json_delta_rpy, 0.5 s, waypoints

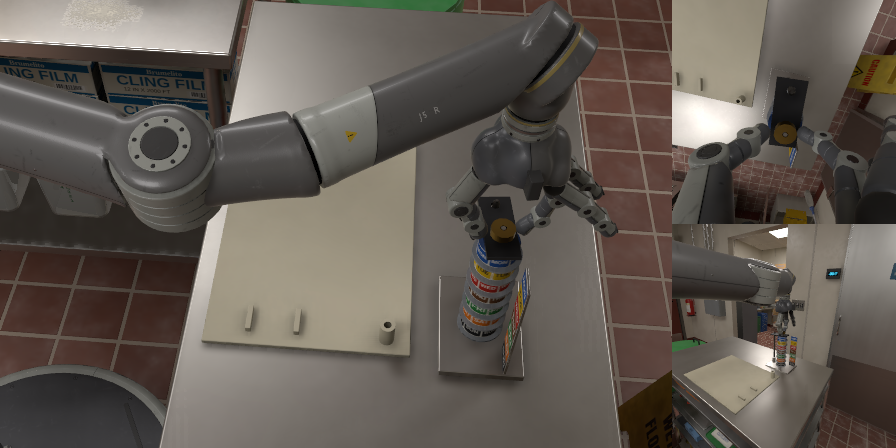R 724 -318 245, 0 0 -100, 95 -31 0, 36, tips 0 -31 176, 30 125 157, 0 28 178, -30 124 157. Base. Camera 233 -884 1137, 26 57 -78, 91 -41 1

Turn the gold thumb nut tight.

{"arm": {"position": {"x": 1.0, "y": 0.2, "z": 0.6}, "rotation": {"roll": -0.3, "pitch": 0.0, "yaw": 38.6}, "grip": 0.09, "thumb": {"thumb_x": 0.0, "thumb_y": 6.0, "thumb_z": 0.0}, "index": {"index_x": 0.0, "index_y": -0.3, "index_z": 0.3}, "middle": {"middle_x": 0.0, "middle_y": -6.0, "middle_z": 0.0}, "ring": {"ring_x": 0.0, "ring_y": -0.1, "ring_z": 0.0}}}
